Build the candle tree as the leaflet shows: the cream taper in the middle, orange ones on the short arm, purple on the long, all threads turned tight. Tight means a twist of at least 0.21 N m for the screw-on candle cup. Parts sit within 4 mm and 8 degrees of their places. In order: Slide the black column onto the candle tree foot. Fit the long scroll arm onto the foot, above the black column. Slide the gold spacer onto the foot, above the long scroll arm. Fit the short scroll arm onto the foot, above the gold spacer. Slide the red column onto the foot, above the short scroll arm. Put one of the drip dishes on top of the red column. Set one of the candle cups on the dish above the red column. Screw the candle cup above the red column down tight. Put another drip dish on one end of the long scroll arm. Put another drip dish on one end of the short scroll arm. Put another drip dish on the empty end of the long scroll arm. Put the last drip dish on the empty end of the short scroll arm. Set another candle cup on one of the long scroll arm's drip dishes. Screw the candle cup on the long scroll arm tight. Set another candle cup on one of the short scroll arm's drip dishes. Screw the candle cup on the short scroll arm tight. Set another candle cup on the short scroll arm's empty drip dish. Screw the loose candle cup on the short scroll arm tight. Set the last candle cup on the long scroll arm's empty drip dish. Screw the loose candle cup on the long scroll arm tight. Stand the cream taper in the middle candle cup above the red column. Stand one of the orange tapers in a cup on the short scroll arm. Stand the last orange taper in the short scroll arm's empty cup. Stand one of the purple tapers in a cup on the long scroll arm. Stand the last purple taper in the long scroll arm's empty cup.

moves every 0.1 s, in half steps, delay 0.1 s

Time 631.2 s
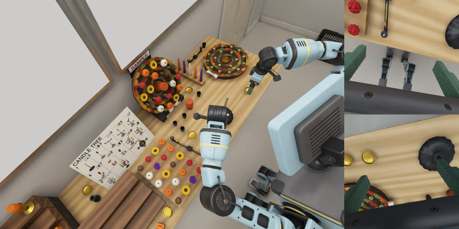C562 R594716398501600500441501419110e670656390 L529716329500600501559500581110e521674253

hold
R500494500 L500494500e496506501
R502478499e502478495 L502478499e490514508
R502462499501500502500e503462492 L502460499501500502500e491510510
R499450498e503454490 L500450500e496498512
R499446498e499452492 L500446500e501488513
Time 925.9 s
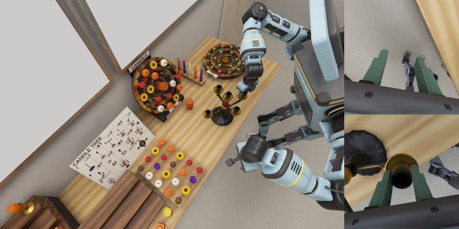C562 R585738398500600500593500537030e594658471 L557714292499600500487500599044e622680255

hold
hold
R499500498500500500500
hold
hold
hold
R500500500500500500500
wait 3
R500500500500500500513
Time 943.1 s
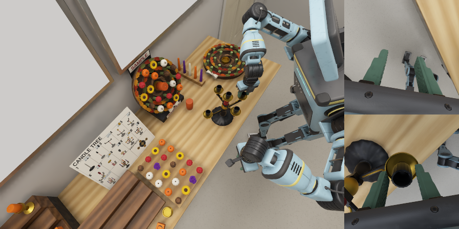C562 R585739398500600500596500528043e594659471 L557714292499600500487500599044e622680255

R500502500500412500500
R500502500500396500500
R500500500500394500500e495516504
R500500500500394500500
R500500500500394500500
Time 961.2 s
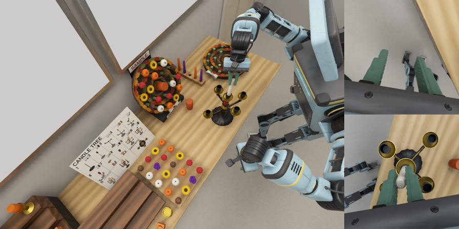C562 R557688382495594466401500515014e594656467 L557714292499600500487500599044e622680255

R500480500
R500478500
R500480500
R500484500
hold
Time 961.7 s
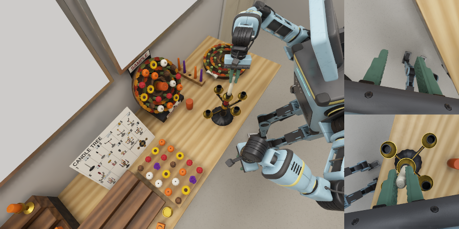C562 R556683382495594466401500515014e595654466 L557714292499600500487500599044e622680255

R500496500
hold
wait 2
R500502500
R500506500
R498508501
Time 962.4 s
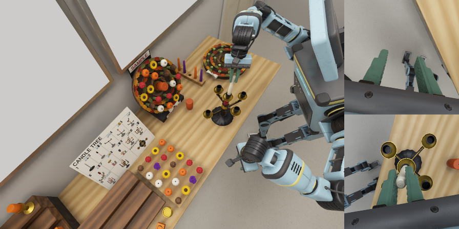C562 R557683382495594466401500515014e595654466 L557714292499600500487500599044e622680255

R498508501
R500510500
R500510500
R500510500
R500510500
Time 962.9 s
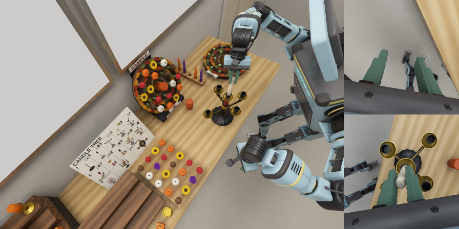C562 R556685382495594466401500515014e594655466 L557714292499600500487500599044e622680255

R500510500
R500510500
R500508500
R500508500
R500510500
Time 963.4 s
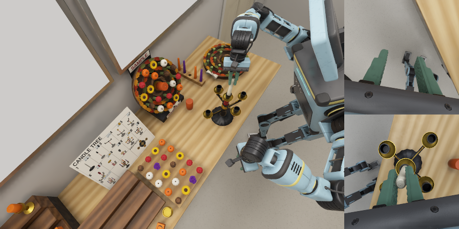C562 R556688382495594466401500515014e594656467 L557714292499600500487500599044e622680255

R500510500
hold
R500500500
hold
hold
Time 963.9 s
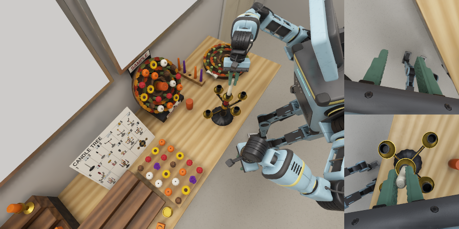C562 R556688382495594466401500515014e594657467 L557714291500600500487500599044e622680255

hold
hold
hold
R500500500500500500518
hold
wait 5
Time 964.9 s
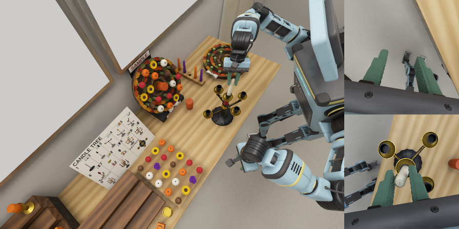C562 R556689382495594466401500515031e594657467 L557714292499600500487500599044e622680255

hold
R500490500
R500474500
R500454500
R499440503
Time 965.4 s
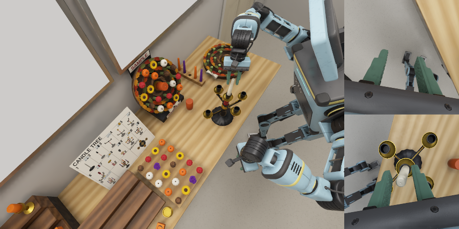C562 R556686382495594466401500515032e594656467 L557714292499600500487500599044e622680255

R491448516502508499500
R479468540504518499500
R468492566507528497500
R455510588509538496500
R450528597509546496503
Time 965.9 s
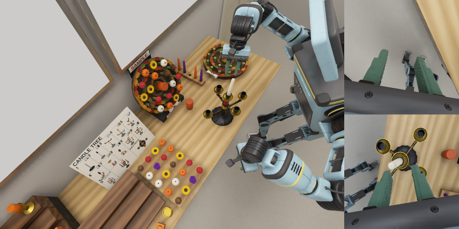C562 R552675390492595469404501527032e597651467 L557714291499600500487500599044e622680255

R450546599511550496500e512510547
R455562593510550494500e510512541
R457570588509548495500
R459576587508548493500
R460576584508548493500
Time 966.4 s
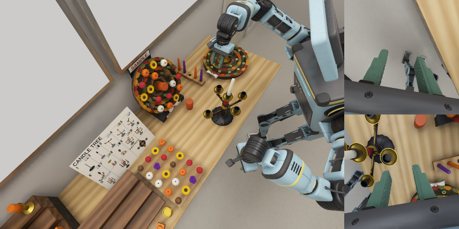C562 R539689416486598484426501567035e599655479 L557714291499600500487500599044e622681255

R461576582508548493500
R463578581507546491500
R463580581505546490503
R461580582505548490500
R462578579505548490500
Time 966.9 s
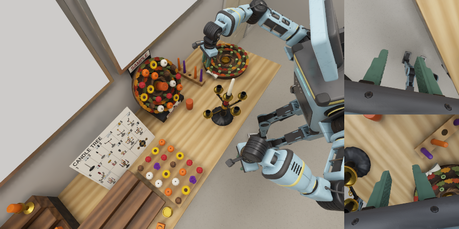C562 R528711440490599495463500593035e598664485 L557714291499600500487500599044e622680255

R462578579503546490500
R466572573501544491500
R472562565502538493500
R478548547500528496500
R486532529500518496500
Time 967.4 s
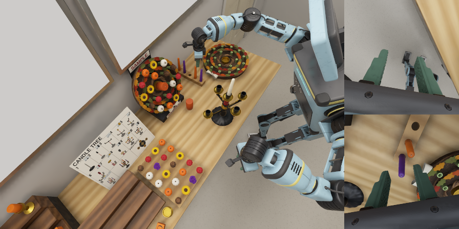C562 R518731460498600500505500600038e593675484 L557714292499600500487500599044e622680255

R493516516501510497500
hold
hold
R500500500
hold
R498506501
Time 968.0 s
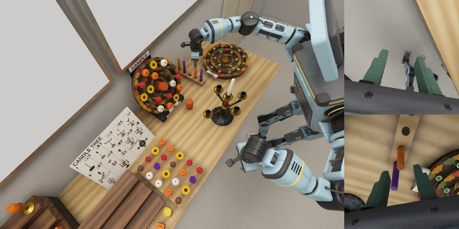C562 R517735465500600501514499599038e592678482 L557714292499600500487500599044e622680255

R499516498498500501500
R499528496
R499540498
R499546498e497514499
R500544500
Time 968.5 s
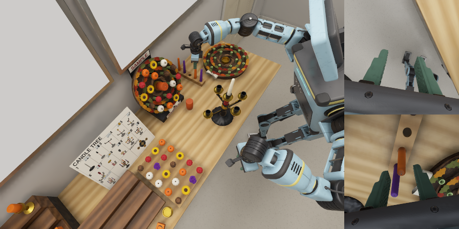C562 R516743464500600500514500599038e591682482 L557714292499600500487500599044e622680255

R498536501
R500526500
R500514500
hold
hold
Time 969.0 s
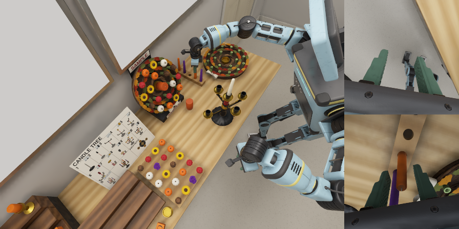C562 R516750464500600500514500599038e591684482 L557714292499600500487500599044e622680255

R500500500500502500462
hold
R500500500500500500500
hold
hold
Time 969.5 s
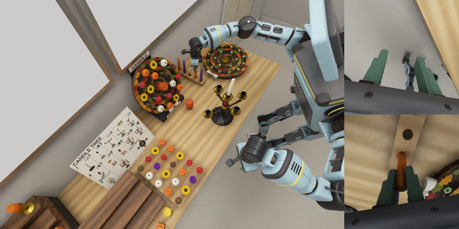C562 R516750464500600500515500599014e591684482 L557714292499600500487500599044e622680255

hold
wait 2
R500482500
R499460498
R502444493
R504440483500498500500
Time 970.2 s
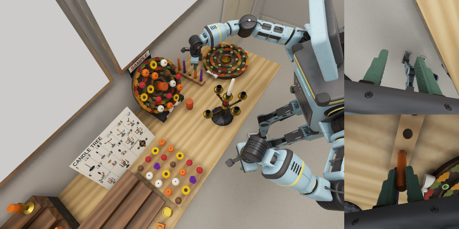C562 R516744464500600500515500599014e591682482 L557714292499600500487500599044e622680255

R504440455500492500500
R507444424500488500500
R512442405500486500500
R513436396500486500500
R513436394499486498500
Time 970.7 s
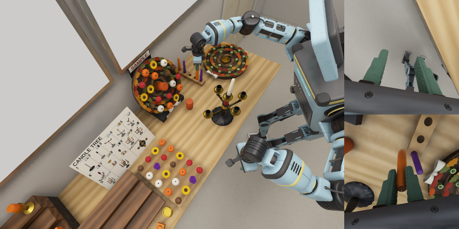C562 R518728446499600500506500600014e591674477 L557714291500600500487500599044e622680255

R513438394499484498500
R514438394500484500500
R518438392500482500500
R523442393500480500500e500468423
R527446393500476500500
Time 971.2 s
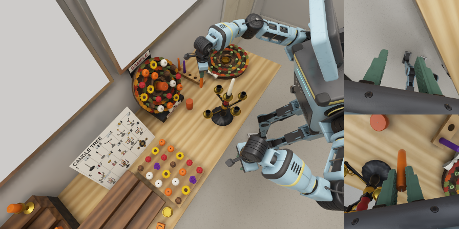C562 R523710417500600500490500599014e588666459 L557714292500600500487500599044e622680255

R533452393500472500500
R542458392500470500500
R550464392500466500500
R558470396500462500500
R569472402498456501500
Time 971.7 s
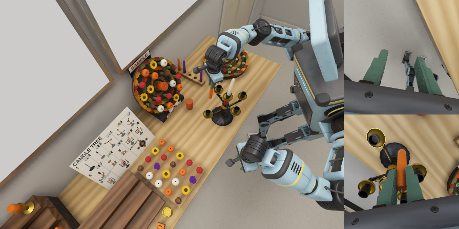C562 R536698384500600500458500591014e591659436 L557714292499600500487500599044e622680255

R579468416498450501500
R581464443500450500500
R576464470500454500500
R557474493499466498500
R536482503499480498500
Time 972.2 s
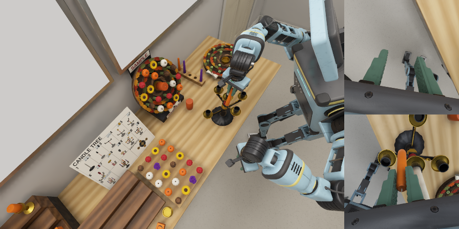C562 R555690370499600500425499567014e594653434 L557714291499600500487500599044e622680255

R515492505500492500500
hold
R498500501500500500500
hold
R500502500
R508504493
